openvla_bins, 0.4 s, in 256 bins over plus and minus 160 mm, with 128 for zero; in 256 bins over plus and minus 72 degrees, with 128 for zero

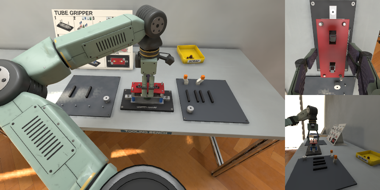R 22 -37 549, 0 68 74, -5 73 -68, 67. Base. Camera 1320, 0 -68 -73

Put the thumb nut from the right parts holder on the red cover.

128 124 124 128 128 128 149 128 128 128
